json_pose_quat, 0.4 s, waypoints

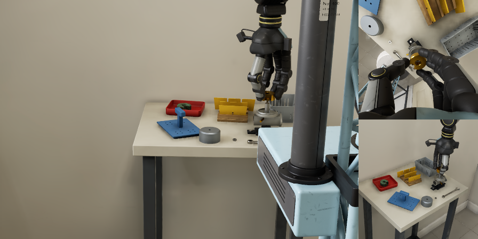R 632 108 987, 2 -2 -100, 68 -73 3, 40, tips 0 -33 176, 30 8 177, 0 30 178, -30 6 178. Camera -935 483 1426, 95 -8 -31, -8 -100 1
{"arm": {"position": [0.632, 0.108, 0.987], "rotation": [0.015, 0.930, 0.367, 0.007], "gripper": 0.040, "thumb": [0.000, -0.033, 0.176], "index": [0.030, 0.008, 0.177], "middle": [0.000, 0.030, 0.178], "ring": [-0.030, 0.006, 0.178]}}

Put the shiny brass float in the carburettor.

{"arm": {"position": [0.631, 0.108, 0.976], "rotation": [0.015, 0.931, 0.365, 0.008], "gripper": 0.026, "thumb": [0.000, -0.028, 0.175], "middle": [0.000, 0.026, 0.177], "ring": [-0.030, 0.003, 0.177]}}
